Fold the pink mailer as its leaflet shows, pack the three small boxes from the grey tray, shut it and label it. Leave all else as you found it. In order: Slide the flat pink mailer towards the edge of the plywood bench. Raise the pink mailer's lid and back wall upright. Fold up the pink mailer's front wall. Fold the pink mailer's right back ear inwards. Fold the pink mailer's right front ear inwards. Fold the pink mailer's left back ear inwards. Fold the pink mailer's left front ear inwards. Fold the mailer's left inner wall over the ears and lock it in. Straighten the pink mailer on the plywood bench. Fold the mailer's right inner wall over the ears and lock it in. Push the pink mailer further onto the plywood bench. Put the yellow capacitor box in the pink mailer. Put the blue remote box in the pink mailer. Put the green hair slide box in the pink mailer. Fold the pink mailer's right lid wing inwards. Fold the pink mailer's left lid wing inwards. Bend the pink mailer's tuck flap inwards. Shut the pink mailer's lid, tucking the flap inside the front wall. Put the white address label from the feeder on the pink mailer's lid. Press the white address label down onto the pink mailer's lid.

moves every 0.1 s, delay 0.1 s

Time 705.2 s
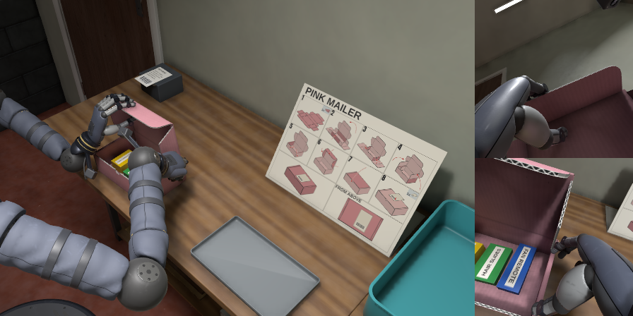C542 R445722478470592527572503570086t518495624i526595625m506596625r490540564l479539558e453683368 L423692511588494548504600505036t515478625i521428626m504427625r488427621l472424609e316694527

L502512503496500503500
L502513503496500504500m500502500
L503515504497500504500i500505499r500502500
L504515505497500503500i500506499m500504500l501502500
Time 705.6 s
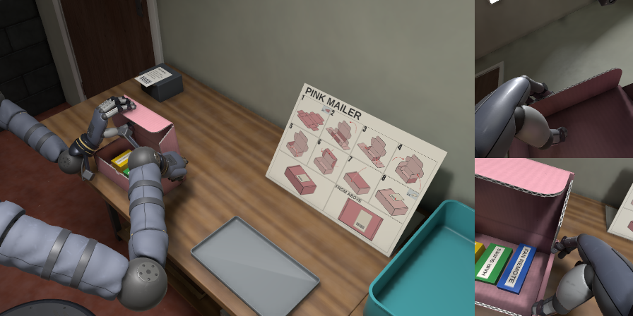C542 R445722478470592527572503570085t518495624i526596625m506596625r490540564l479539558e453683368 L423695511588499548501600500039t515478625i521425626m504424626r488425622l472425609e315695527

L504515505497500503500m500506499r500505500
L504514504497500503500i500506499
L504513504m500509498r500508499
L504512504m500511497r500510498l500499500
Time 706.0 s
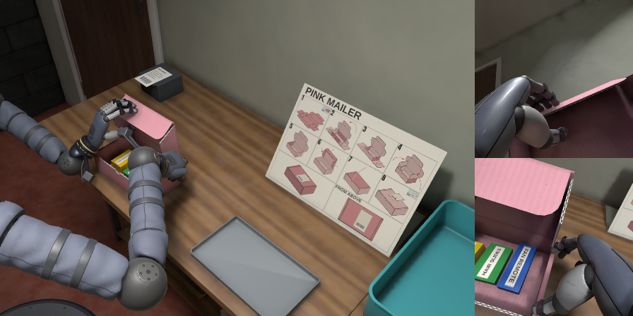C542 R445722478470592527572503570085t518496624i526596625m506596625r490540564l479539558e453683368 L423698512588503548498600498039t515478625i521428625m504422627r487421623l473426609e315696526

L504510504m500512497r500511498
L503507504498500501500
L501500502i500497501m500508498r501508498e500496502
L499490500e498493505
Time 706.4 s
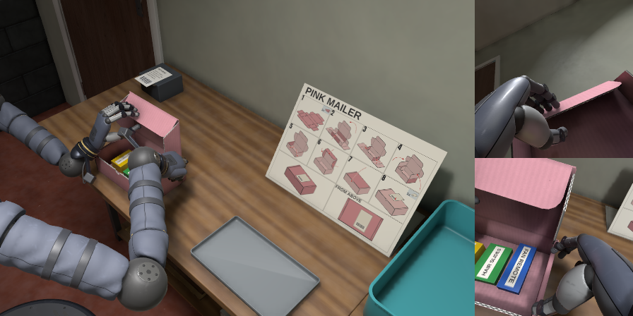C542 R445722478470592527572503570085t518495624i526596625m506596625r490540564l479539558e453683368 L424700512588504548497600497033t515478625i521432625m504428625r487427622l473426609e315696526

L500482500497500502500e496491507
L501478502494500505500r500501500
L499477500491500507500i500499500m500499500
L495478494489500510500r500497501
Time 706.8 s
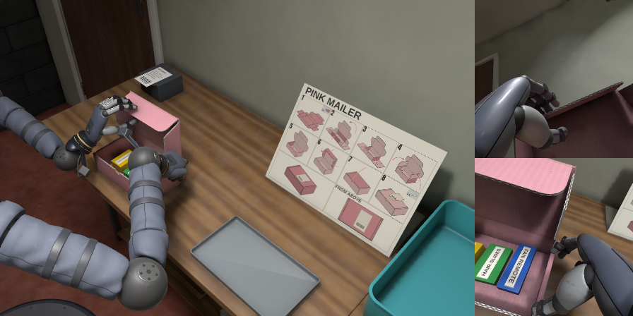C542 R445722478470592527572503570086t518495624i525595625m506596625r490540564l479539558e453683368 L423693511588509547493600493032t515478625i521429626m504433624r488433620l473425609e313693529

L489477487488500511500m500496501r500495501
L483476481488500511500m500495502e496491506
L485482483491500508500e500492504
L494492492495500504500e501497502
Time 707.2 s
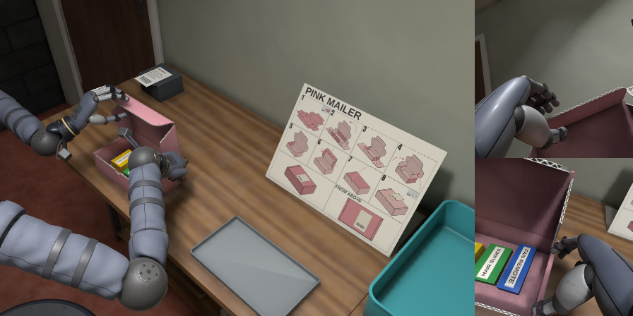C542 R445722478470592527572503570086t518495624i525595625m506596625r490540564l479539558e453683368 L417683505584531544478595476034t515478625i521428626m504430625r488428621l473425609e310689532

Lm500499500
L502502503500500500500
hold
L504497505494500505500
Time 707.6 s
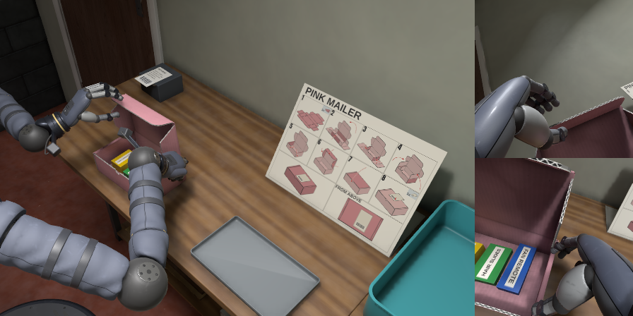C542 R445722478470592527572503570086t518495624i525595625m506596625r490540564l479539558e453683368 L415681503583535542475593472035t515478625i521428626m504428626r488428621l473425609e311688532

L509487509484500513500
L512480511478500518500e516473510
L512479511476501520500e519466510
L512482511476501521500e518466509
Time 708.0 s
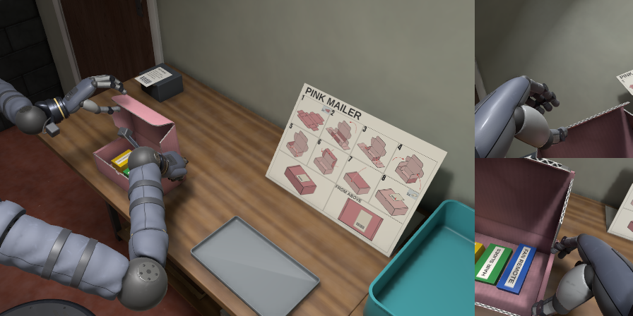C542 R445722478470592527572503569086t518495624i525595625m506596625r490540564l479539558e453683368 L418676505576555534462581455036t515478625i521428626m504427625r488428621l473425609e314682534

L512485511476501522500
L513490511475500522500
L513495512475500521500
L513499512475501520500
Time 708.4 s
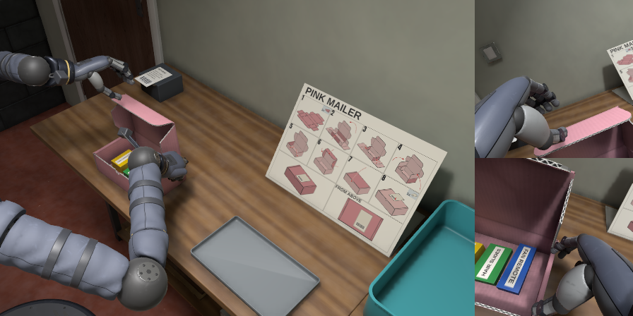C542 R445722478470592527572503569086t518495624i525595625m506596625r490540564l479539558e453683368 L421670509554584508441544432036t515478625i521428626m504427625r488428621l473425609e322669537

L513501512476501521500
L513504512476501521500
L513507512476500520500
L510513510481500515500e516494494
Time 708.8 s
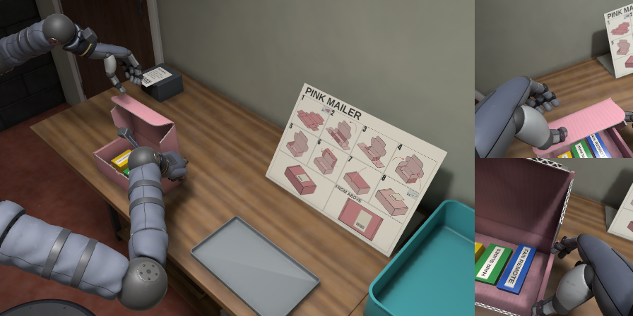C542 R445722478470592527572503569086t518495624i526595625m506596625r490540564l479539558e453683368 L425670512526593474434498425036t515478625i521428626m504427625r488428621l473425609e331663535

L506522506490500508500e505504497
L503522504e497508500
Le498505500
hold
